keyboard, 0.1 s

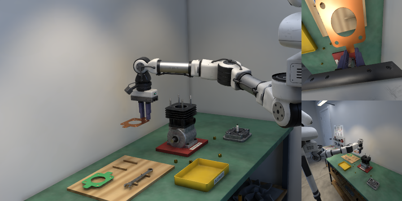R -50 489 1652, 0 100 0, -83 0 56, 20. Base. Camera 680, -1 25 97, 100 6 0

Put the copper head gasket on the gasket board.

> a13 f21 s11 x10
